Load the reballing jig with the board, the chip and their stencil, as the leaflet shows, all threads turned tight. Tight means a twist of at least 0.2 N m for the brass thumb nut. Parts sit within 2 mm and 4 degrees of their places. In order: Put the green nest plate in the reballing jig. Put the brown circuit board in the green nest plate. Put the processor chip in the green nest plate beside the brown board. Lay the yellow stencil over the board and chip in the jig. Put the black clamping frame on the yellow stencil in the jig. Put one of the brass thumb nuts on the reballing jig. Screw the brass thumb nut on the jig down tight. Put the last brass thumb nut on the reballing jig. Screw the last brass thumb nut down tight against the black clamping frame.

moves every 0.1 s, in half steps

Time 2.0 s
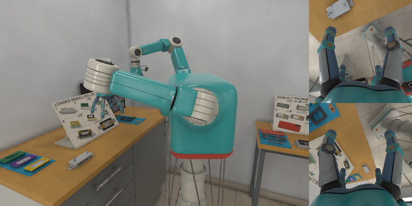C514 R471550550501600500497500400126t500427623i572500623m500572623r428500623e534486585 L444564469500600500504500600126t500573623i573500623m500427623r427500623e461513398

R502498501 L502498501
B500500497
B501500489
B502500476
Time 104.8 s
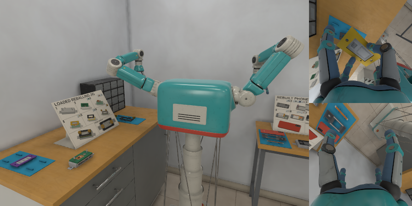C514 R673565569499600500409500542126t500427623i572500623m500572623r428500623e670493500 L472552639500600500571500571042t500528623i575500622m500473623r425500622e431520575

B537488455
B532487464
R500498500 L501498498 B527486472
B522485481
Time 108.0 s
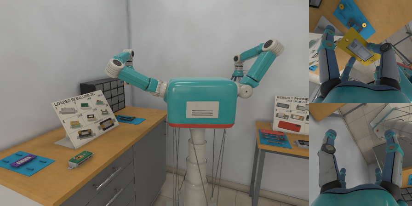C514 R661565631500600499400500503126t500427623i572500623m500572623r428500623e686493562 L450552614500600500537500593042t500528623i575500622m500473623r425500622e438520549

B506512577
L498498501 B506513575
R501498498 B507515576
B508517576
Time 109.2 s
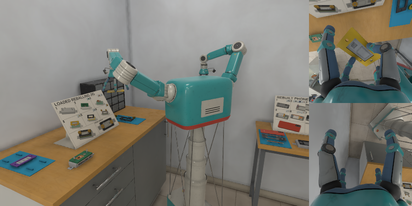C514 R606565676500600499414500448126t500427623i572500623m500572623r428500623e664493633 L438552547500600501480499598042t500528623i575500622m500473623r425500622e465520484

B502525518
R502498499 L502498501 B500525513
hold
R503496497 L502496499
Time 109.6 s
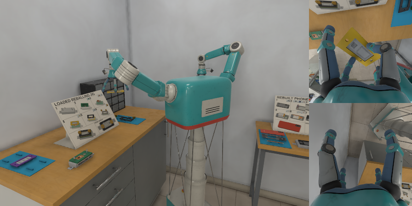C514 R604565677500600499416500446126t500427623i572500623m500572623r428500623e661493638 L438552544500600500478500598042t500528623i575500622m500473623r425500622e468520481

hold
hold
L500498500
hold
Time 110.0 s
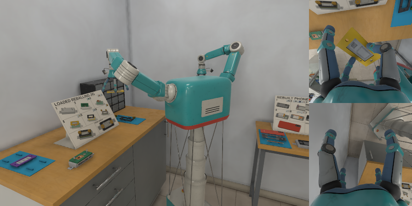C514 R604565677500600499416500446126t500427623i572500623m500572623r428500623e661493638 L438552545500600500478500598042t500528623i575500622m500473623r425500622e467520481

hold
hold
L487488488500496500500 B500500500
L471482472500488500500
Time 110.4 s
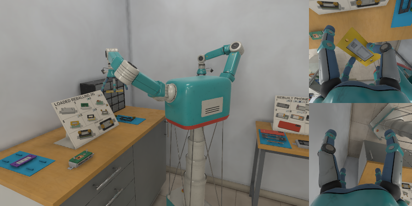C514 R604565678500600499416500446126t500427623i572500623m500572623r428500623e661493638 L436551544500600501476499597042t500528623i575500622m500473623r425500622e467520481

L456490460500470500500
L450502450500452500500
L451508448499438502500
L454512453499428502500
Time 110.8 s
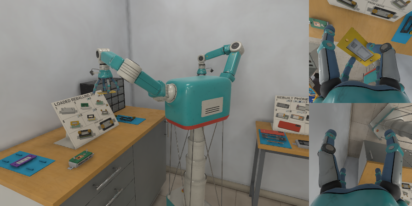C514 R604565677500600499416500446126t500427623i572500623m500572623r428500623e661493638 L426552533500600500442500581042t500528623i575500622m500473623r425500622e471518480

L456514458500426500500
L459516456500424500500
L461518455499426502500e506494500
L463518456499426502500
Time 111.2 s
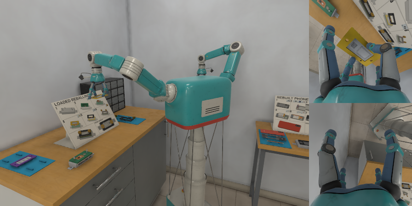C514 R604565677500600499416500446126t500427623i572500623m500572623r428500623e661493637 L417556524500600500407500538042t500528623i575500622m500473623r425500622e474515480

L465522456500428500500
L468524455500426500500
L469526455499426502500
L472526454498426501500
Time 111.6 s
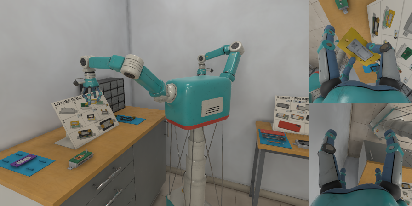C514 R604565677500600499416500446126t500427623i572500623m500572623r428500623e661493638 L410562514500600500401500483042t500528623i575500622m500473623r425500622e475513481

L476530453500426500500
L478532454500426500500e499498502
L481532453500426500500e498500501
L483534453499426502500e499498504
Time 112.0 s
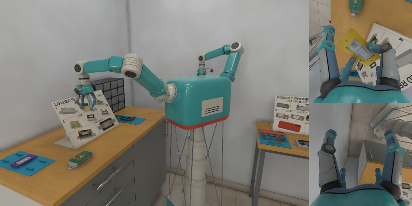C514 R604565677500600499416500446126t500427623i572500623m500572623r428500623e661493638 L405568505500600500421500439042t500528623i575500622m500473623r425500622e474512482

L487536452499426502500
L489536453500426500500
L489534453500426500500
L487536452500426500500
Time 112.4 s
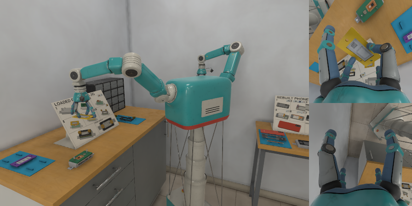C514 R604565677500600499416500446126t500427623i572500623m500572623r428500623e661493638 L402578494500600500472500404042t500528623i575500622m500473623r425500622e473511483

L489536453500426500500
L489536453499426502500e486506504
L489536453499424502500e485510502
L491538453500426500500
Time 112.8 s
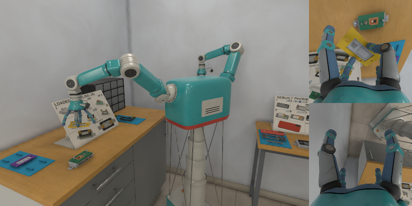C514 R604565677500600499416500446126t500427623i572500623m500572623r428500623e661493638 L400586484500600500527500404042t500528623i575500622m500473623r425500622e470512484

L491538453500426500500
L490538455500426500500
L490542455500426500500
L490546455500430500500
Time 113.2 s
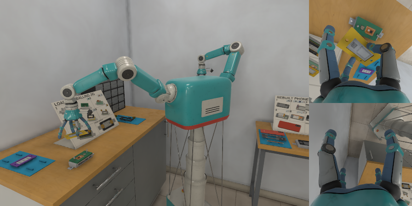C514 R604565677500600499416500446126t500427623i572500623m500572623r428500623e661493638 L397596474500600500573500432042t500528623i575500622m500473623r425500622e465515486

L490554455498438501500
L492558462499452502500
L495550475500472500500
L498538487500488500500
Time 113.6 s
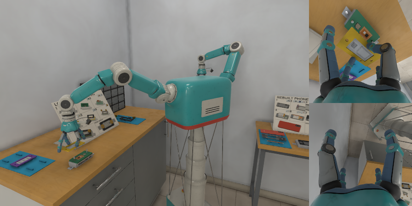C514 R604565677500600499416500446126t500427623i572500623m500572623r428500623e661493638 L396607467500600500590500457042t500528623i575500622m500473623r425500622e459521488

L499520496
hold
L500498500500500500500
hold
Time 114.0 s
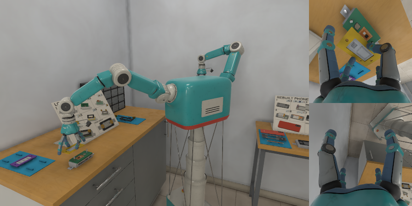C514 R604565677500600499416500446126t500427623i572500623m500572623r428500623e661493638 L396609467500600500591500458042t500528623i575500622m500473623r425500622e457523488

L504498499
L516504501
L530512503
L538518505500498500500e520486489
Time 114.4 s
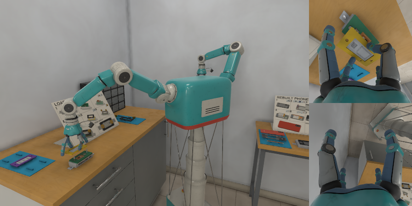C514 R604565677500600499416500446126t500427623i572500623m500572623r428500623e661493638 L400612468500600500591500458042t500528623i575500622m500473623r425500622e459521487

L536520505
L522518504
L508512500
L502506501
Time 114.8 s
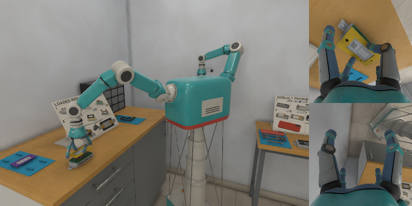C514 R604565677500600499416500446126t500427623i572500623m500572623r428500623e661493638 L404615468500600500591500458042t500528623i575500622m500473623r425500622e461520486

hold
hold
hold
hold
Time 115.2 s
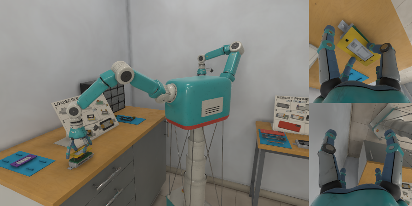C514 R604565677500600499416500446126t500427623i572500623m500572623r428500623e661493638 L404615468500600500591500458042t500528623i575500622m500473623r425500622e461520486

L501500498
L501502498
L500502500
hold
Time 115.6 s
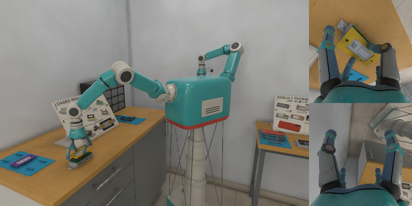C514 R604565677500600499416500446126t500427623i572500623m500572623r428500623e661493638 L404616468500600500591500458042t500528623i575500622m500473623r425500622e461520486

L500500500
L500502500
L500502500
L500502500
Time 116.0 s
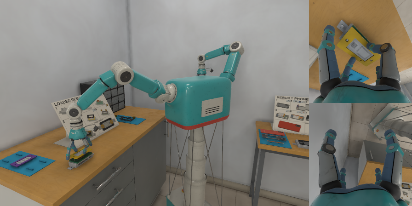C514 R604565677500600499416500446126t500427623i572500623m500572623r428500623e661493638 L404617468500600500591500458042t500528623i575500622m500473623r425500622e461520486

L500506500
L500508500
L501508498
L501506498
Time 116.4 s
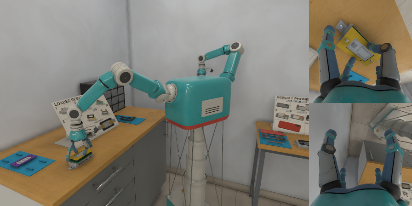C514 R604565677500600499416500446126t500427623i572500623m500572623r428500623e661493638 L404619468500600500591500458042t500528623i575500622m500473623r425500622e460521487

L500506500
L500506500
L500508500
L500506500
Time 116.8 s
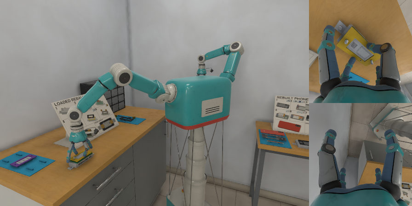C514 R604565677500600499416500446126t500427623i572500623m500572623r428500623e661493638 L404621468500600500591500458042t500528623i575500622m500473623r425500622e459522487

L500504500
L501502498
L501502498
L500504500
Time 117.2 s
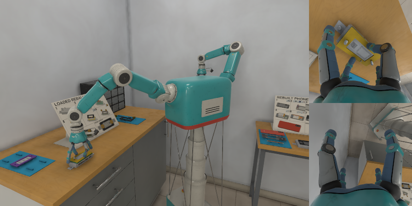C514 R604565677500600499416500446126t500427623i572500623m500572623r428500623e661493638 L404621468500600500591500458042t500528623i575500622m500473623r425500622e459523487

L500506500
L500498500
hold
hold
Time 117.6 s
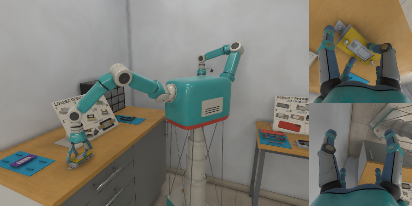C514 R604565677500600499416500446126t500427623i572500623m500572623r428500623e661493638 L404621468500600500591500458042t500528623i575500622m500473623r425500622e458523487

hold
hold
hold
Lt500484494i501500499m500523490r499500500
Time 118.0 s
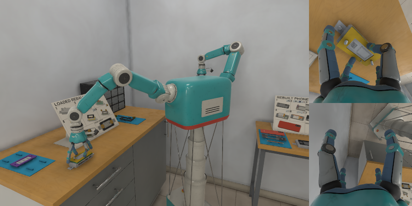C514 R604565677500600499416500446126t500427623i572500623m500572623r428500623e661493638 L404621468500600500591500458042t500528623i575500622m500473623r425500622e458523487

Lt500492497i507500496m500514495r493500497
Lt500503500i512500493m500499499r485500491
Lt500509500i518500488m500491500r485500491
L501498498t500509500i513500491m500489500r489500493
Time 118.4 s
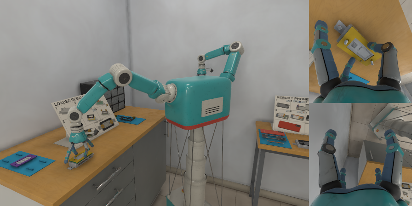C514 R604565677500600499416500446126t500427623i572500623m500572623r428500623e661493638 L404621468500600500591500458050t500533623i589500614m500469623r410500614e458523487

Lt500509501i510500492r492500494
Lt500503500i505500496m500496500r495500496
hold
Lt500499500
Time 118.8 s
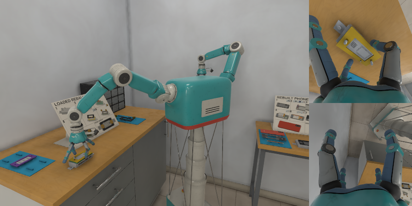C514 R604565677500600499416500446126t500427623i572500623m500572623r428500623e661493638 L404621468500600500591500458061t500538623i596500608m500463623r404500609e458523487

L500496500
L500494500
L500486500
L500478500
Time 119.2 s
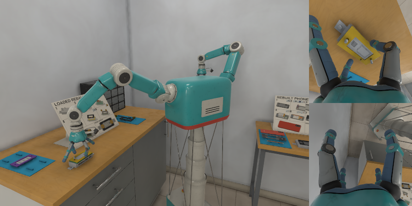C514 R604565677500600499416500446126t500427623i572500623m500572623r428500623e661493638 L404619468500600500591500458061t500537623i596500608m500463623r404500609e459522487

L500470500
L502464501
L502468499
L501476498
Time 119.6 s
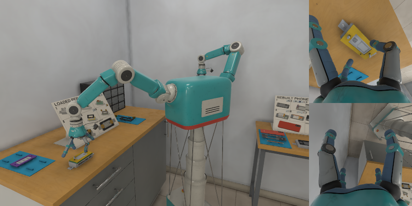C514 R604565677500600499416500446126t500427623i572500623m500572623r428500623e661493638 L404613468500600500591500458060t500537623i596500608m500463623r404500609e462519487

L500486500
hold
hold
L504490520500502500500t500502500m500498500
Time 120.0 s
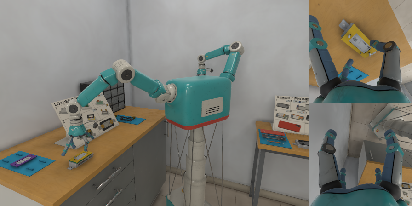C514 R604565677500600499416500446126t500427623i572500623m500572623r428500623e661493638 L404612468500600500591500458061t500537623i596500608m500463623r404500609e462518487

L512484543500508500500t500504500m500496500
L520478566500522500500
L525478585500536500500t500502500e529468502
L528482590500552500500e527474500
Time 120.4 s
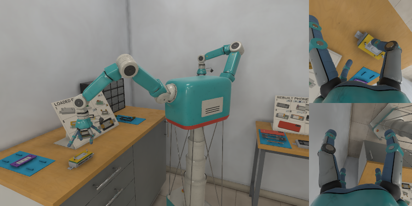C514 R604565677500600499416500446126t500427623i572500623m500572623r428500623e661493638 L408608481500600500584500445067t500541623i596500608m500460623r404500609e467512487

L527484585500564500500e523482499
L525486578501570498500
L522488573501572498500
L522490573500572500500
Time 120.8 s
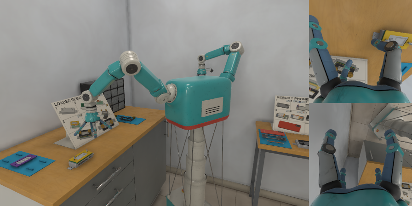C514 R604565677500600499416500446126t500427623i572500623m500572623r428500623e661493638 L413606499500600500547500412068t500541623i596500608m500460623r404500609e471509487

L524490574500572500500
L524490572501572498500e504502493
L524490572501572498500e498508491
L524492572501572498500
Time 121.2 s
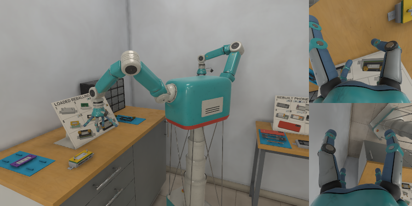C514 R604565677500600499416500446126t500427623i572500623m500572623r428500623e661493638 L419604515500600500494500400068t500541623i596500608m500460623r404500609e472509487

L526492573501572498500
L526492574500572500500
L526494574500572500500
L526496573501572498500
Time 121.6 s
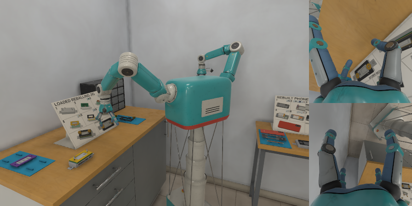C514 R604565677500600499416500446126t500427623i572500623m500572623r428500623e661493638 L425602532500600499438499421068t500541623i596500608m500460623r404500609e469511487

L529496571501572498500e472524502
L529496571502572499500e470528504
L529496571502572501500e464530508
L531498572500572500500
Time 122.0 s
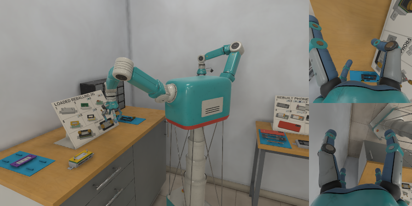C514 R604565677500600499416500446126t500427623i572500623m500572623r428500623e661493638 L431602548500600500406500465068t500541623i596500608m500460623r404500609e462516488

L533500570500572500500
L533504570501570498500
L534504569501570498500
L534506567500572500500
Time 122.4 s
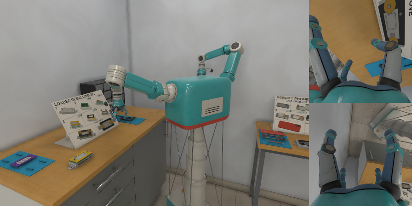C514 R604565677500600499416500446126t500427623i572500623m500572623r428500623e661493638 L438603563500600500401500517068t500541623i596500608m500460623r404500609e452525494

L536508567500572500500
L536510567500572500500
L536510567501572498500
L536512567501570498500
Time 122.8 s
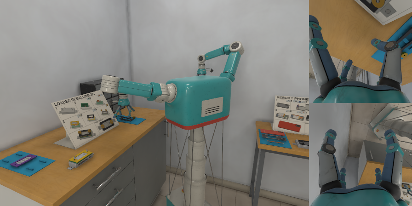C514 R604565677500600499416500446126t500427623i572500623m500572623r428500623e661493638 L446605577500600500425500566068t500541623i596500608m500460623r404500609e440537504

L536514567500572500500
L534516567500572500500e467556576
L533518566500572500500e475548578
L526518568500572500500
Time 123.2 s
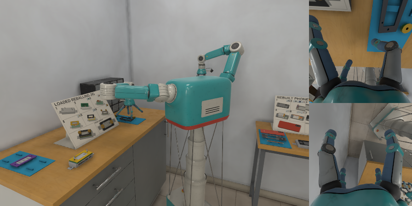C514 R604565677500600499416500446126t500427623i572500623m500572623r428500623e661494637 L454610592500600500469500595068t500541623i596500608m500460623r404500609e433550520

L516516572500572500500
L494510577501568498500
L472504579501564498500
L451498573500552500500
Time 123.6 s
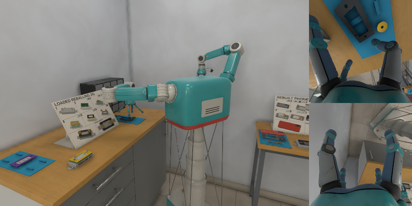C514 R604565678500600499416500446126t500427623i572500623m500572623r428500623e661494637 L451612609500600500518500598068t500541623i596500608m500460623r404500609e431558537

L442498562500538500500
L453506540502520501500
L469512520502508501500
L486508506
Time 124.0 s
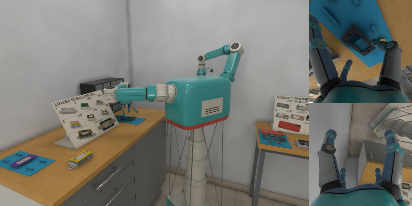C514 R604565677500600499416500446126t500427623i572500623m500572623r428500623e661494637 L442613617500600500531500595068t500541623i596500608m500460623r404500609e431560544

hold
hold
hold
L501508498
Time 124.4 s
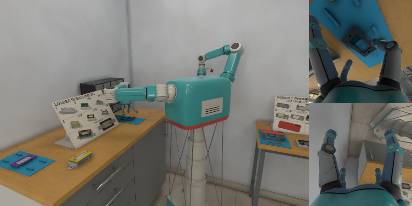C514 R604565677500600499416500446126t500427623i572500623m500572623r428500623e661494637 L442614617500600500531500595068t500541623i596500608m500460623r404500609e432561544

L501520498
L503530497
L503534497500502500500
L503532497
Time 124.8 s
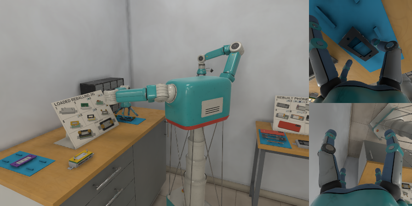C514 R604565677500600499416500446126t500427623i572500623m500572623r428500623e661494637 L442621616500600500532500595068t500541623i596500608m500460623r404500609e432563544

L502528499
L501520498
L500510500
L500502500
